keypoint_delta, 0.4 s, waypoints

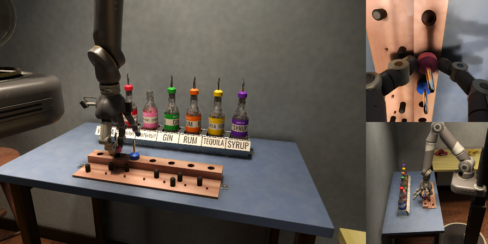R -212 334 760, 1 100 5, 23 -5 97, 26, tips 0 -25 175, 30 110 169, 0 25 178, -30 110 169. Camera 406, 0 31 95, 100 -1 0

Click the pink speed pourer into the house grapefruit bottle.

R501498501504499513497500484t500510497i500489507m500481493r500489507
